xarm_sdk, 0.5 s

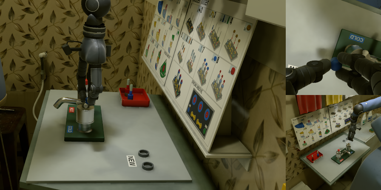R 575 -145 159, -2 1 -100, -52 86 2, 8, tips 0 -15 174, 15 16 176, -15 15 176. Camera 816 -1072 510, -9 94 -33, 99 13 10
arm.set_servo_cartesian([574.9, -144.8, 158.5, 178.8, -0.3, -148.9])
arm.set_gripper_position(43)
arm.move_thumb(0.0, -14.8, 173.9)
arm.move_index(15.2, 16.3, 176.5)
arm.move_middle(-15.2, 14.7, 176.2)

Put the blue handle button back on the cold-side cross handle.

arm.set_servo_cartesian([566.8, -76.9, 161.2, 178.5, -0.6, -140.8])
arm.set_gripper_position(0)
arm.move_thumb(0.0, 6.1, 163.8)
arm.move_index(15.2, -1.8, 169.1)
arm.move_middle(-15.2, -1.3, 169.7)
